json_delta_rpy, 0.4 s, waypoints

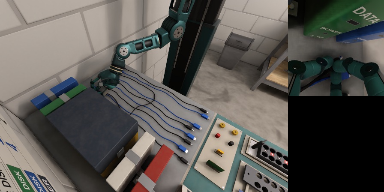R 507 -223 35, 49 -57 -66, -44 -81 38, 4, tips 0 -14 152, 3 2 147, -12 7 153. Base. Camera 740 236 542, -53 -36 -77, -59 81 3

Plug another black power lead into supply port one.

{"arm": {"position": {"x": -54.4, "y": 76.3, "z": 16.6}, "rotation": {"roll": 0.1, "pitch": 0.0, "yaw": 16.2}, "grip": 0.00, "thumb": {"thumb_x": 0.0, "thumb_y": 6.5, "thumb_z": -3.0}, "index": {"index_x": 1.2, "index_y": 0.8, "index_z": 0.6}, "middle": {"middle_x": 10.6, "middle_y": -6.0, "middle_z": -5.4}}}
